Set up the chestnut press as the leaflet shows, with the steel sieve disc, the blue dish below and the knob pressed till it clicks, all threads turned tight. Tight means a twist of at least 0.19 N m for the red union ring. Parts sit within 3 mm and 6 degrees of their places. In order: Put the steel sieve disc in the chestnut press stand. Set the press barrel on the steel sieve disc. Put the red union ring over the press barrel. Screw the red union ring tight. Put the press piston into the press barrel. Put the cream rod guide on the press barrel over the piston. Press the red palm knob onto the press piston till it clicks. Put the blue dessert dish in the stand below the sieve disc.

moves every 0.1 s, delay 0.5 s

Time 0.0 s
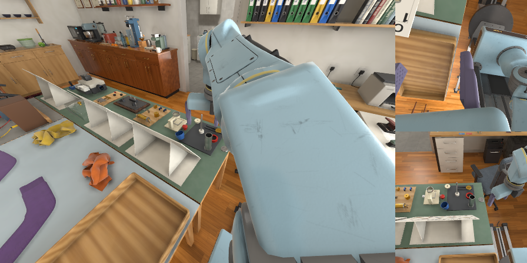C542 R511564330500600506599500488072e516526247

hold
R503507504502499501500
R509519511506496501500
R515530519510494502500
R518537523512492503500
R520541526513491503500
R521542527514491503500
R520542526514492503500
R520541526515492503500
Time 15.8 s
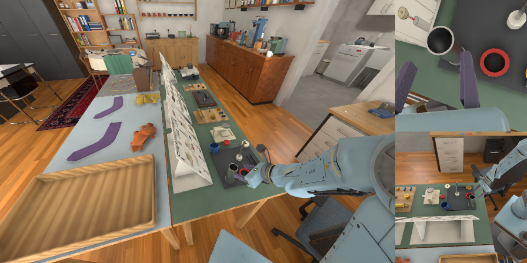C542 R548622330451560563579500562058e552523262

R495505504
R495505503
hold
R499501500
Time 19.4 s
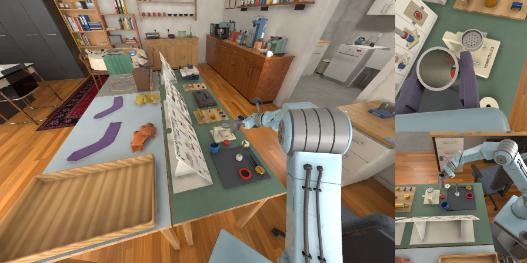C542 R558605402438541567574500568040e557548302

hold
hold
R492502510
R483504519
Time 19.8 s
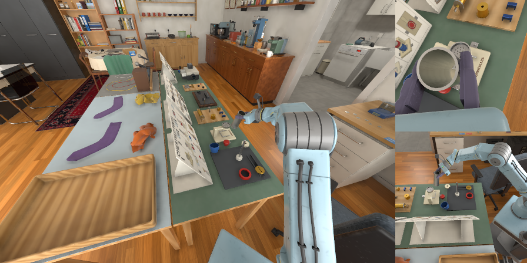C542 R559605405438540567574500568040e558550304

R479506523
R481505521501501499500
R487506514
R493506507
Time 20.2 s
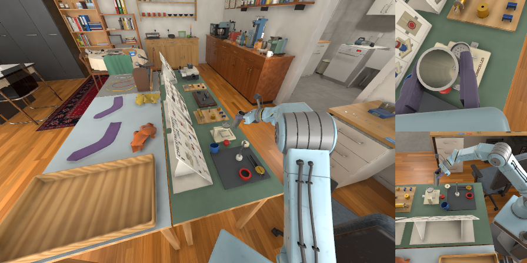C542 R558605407438540567574500568040e557552306

R499506502
R499508501499500500500
R498506502496500497500
R497504503493500494500
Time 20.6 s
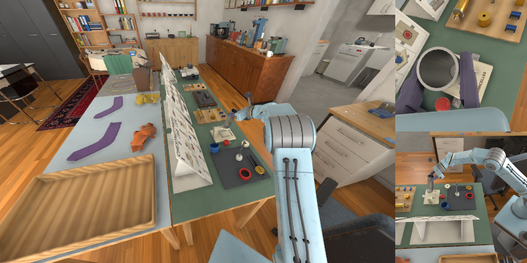C542 R550608415439541568574499567040e554557310

R496504504493500492500
R496504505493500493500
R496504505493500493500
R496504505494500494500
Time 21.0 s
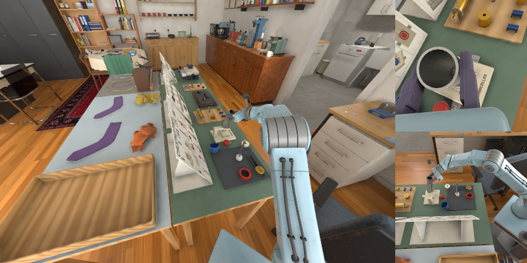C542 R549610416439543567574500567040e553559311

R498503503496500496500
hold
hold
R500502500500500500513
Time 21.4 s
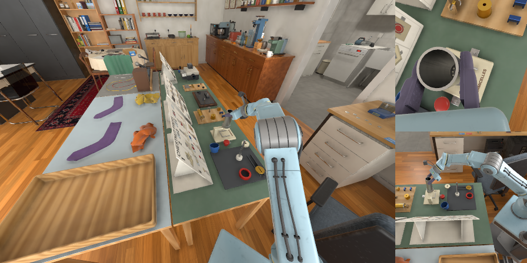C542 R547611418444556561574499568040e549561313

hold
hold
R500500500
hold
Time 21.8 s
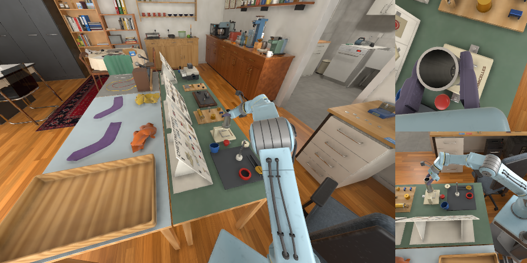C542 R547611419446560559574499567040e548562314

hold
R508496495
R516492488500500500519
R521492476e503480484
R520496465500502500500
R515503458500503500500
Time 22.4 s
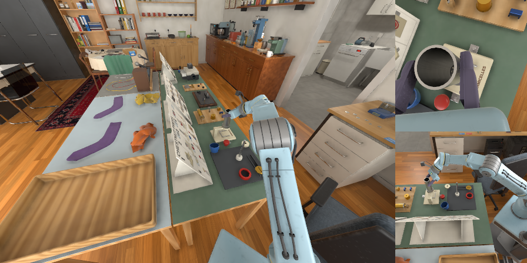C542 R547612419446560559574499567053e548563314

R511511454500504500500
R509516453500504500500
R509516452500504500500
R509517453500505500500
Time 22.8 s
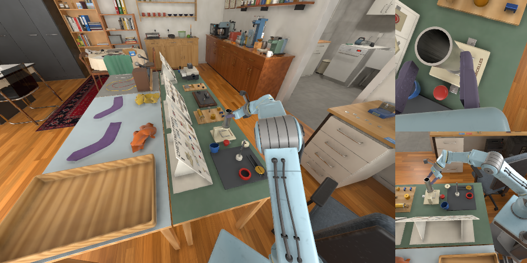C542 R553610412447560560574499567067e550554308

R509519454499505500500
R509520454499504501500
R509521454500504501500e503490486
R509522455500505500500
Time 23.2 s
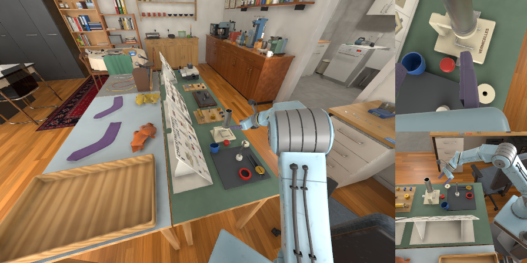C542 R559614392450559563578499562072e550542296

R509523457499505500500
R510525457499505500500
R509525457500504500500
R508524459500504500500
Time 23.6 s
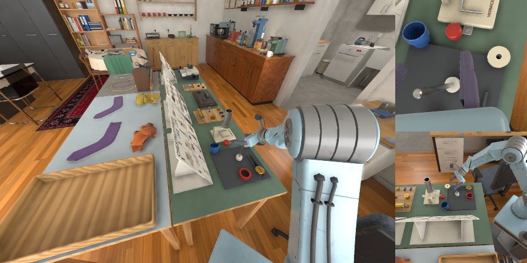C542 R563623371454559567582500557072e552536288

R508522462500504501500
R506518470500503501500
R504512480500502500500
R502506490
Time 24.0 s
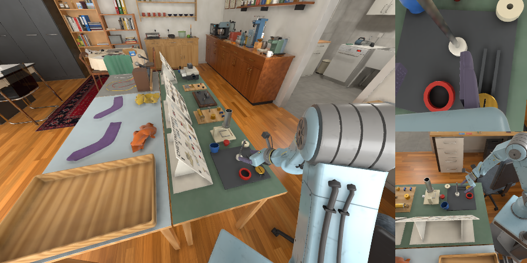C542 R567633352460559570586500550072e555535286

hold
hold
hold
R495507506
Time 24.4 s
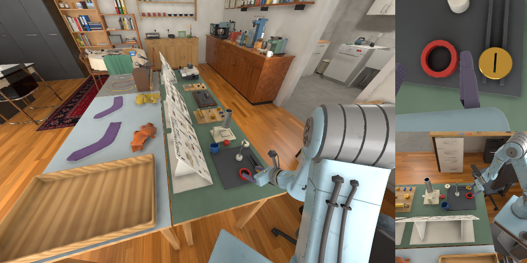C542 R570641337463558572589500546072e560537288

R491513511
R491514512
R494510509
R495508507
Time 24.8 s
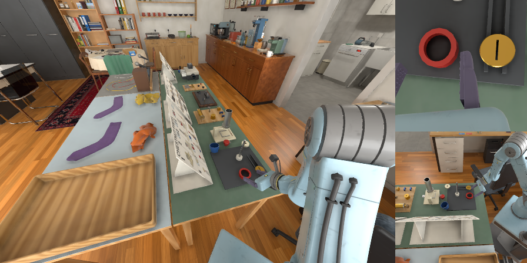C542 R570642336463558572589500545072e560537289

R495507505
R496505504
R496504503
R497503502
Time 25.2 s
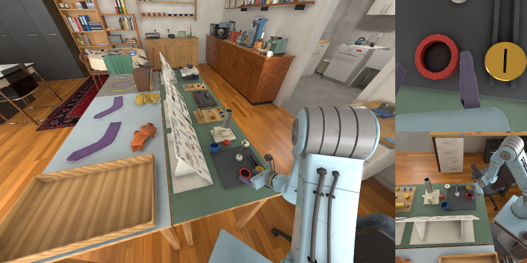C542 R567647340463558572589500545072e558541295

hold
hold
R500500500499501500460
R500500500499501500460
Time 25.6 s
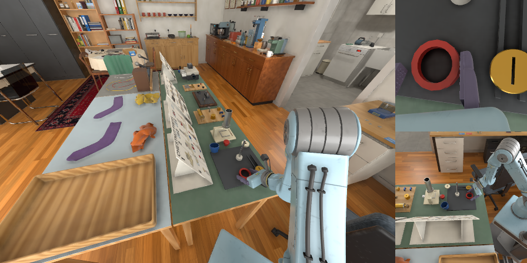C542 R565650342463558572589500545072e556544298

R500500500500500500460
R501500500500500500460
R500500500500500500490
R500500500500500500490
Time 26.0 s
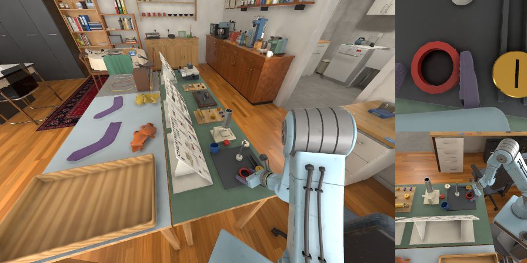C542 R564650343464559572589500545071e556544298

R500500499500500500490
hold
hold
hold
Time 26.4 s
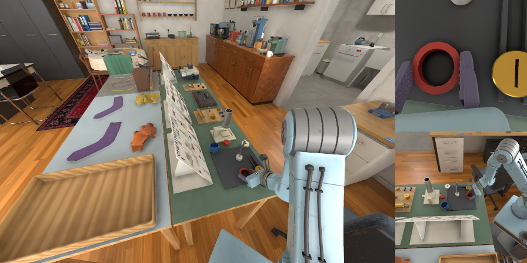C542 R565650343464559572589500545058e556544298

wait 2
R500487501
R500473502500499500500
R499462503500497500500
R499457506500496500500
R499451508500495500500
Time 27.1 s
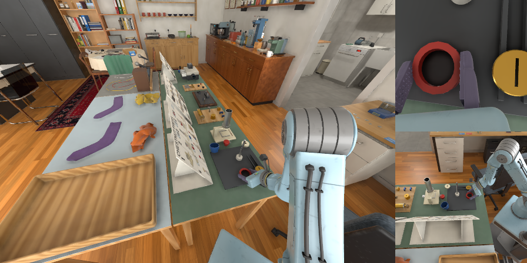C542 R565650342464559572589500545058e556544298

R498450511500495500500
R498452519500494500500e496485471
R497456527500494500500
R496467537500494500500
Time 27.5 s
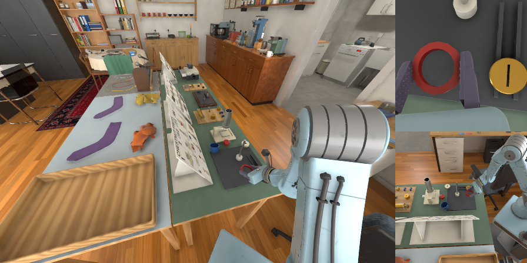C542 R564638344462559571588500547058e555533283

R495475545501494500500
R494484549500495500500
R495488550500495501500
R495491552501495501500
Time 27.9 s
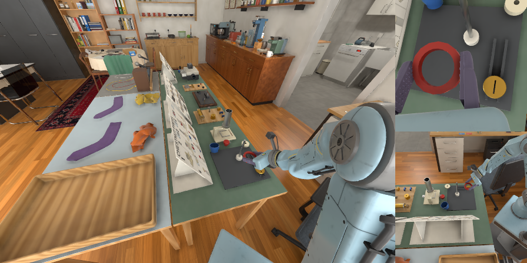C542 R563614352455559567583500555058e554526270

R495492552501495500500
R495490552501495500500
R495491551501495500500
R495492549501495500500
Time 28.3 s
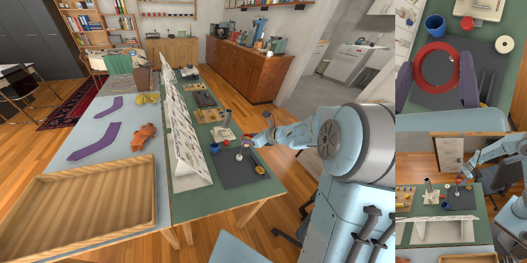C542 R561606373450559563578500562058e553531281

R496492546501495501500
R497493537
R499496525500498500500
R499497512
